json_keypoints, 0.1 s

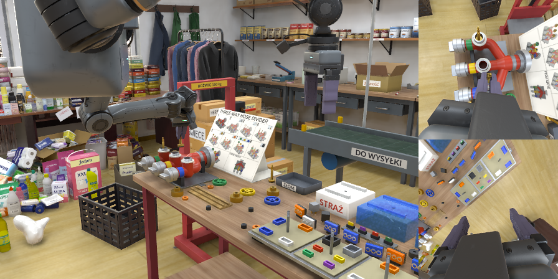R 529 -78 453, 0 0 -100, 0 -100 0, 94. L 247 671 211, -10 52 -85, 98 19 0, 9. Base. Camera 159 -923 606, 13 96 -25, 99 -13 -2
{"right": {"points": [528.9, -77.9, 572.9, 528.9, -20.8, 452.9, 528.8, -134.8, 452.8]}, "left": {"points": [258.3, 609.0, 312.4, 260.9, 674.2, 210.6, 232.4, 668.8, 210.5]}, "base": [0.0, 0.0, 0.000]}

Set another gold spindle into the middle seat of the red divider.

{"right": {"points": [529.2, -77.6, 572.9, 529.1, -20.6, 452.8, 529.1, -134.6, 452.9]}, "left": {"points": [238.0, 636.5, 304.3, 236.3, 701.1, 202.6, 216.2, 697.4, 202.7]}, "base": [0.1, 0.0, 0.000]}
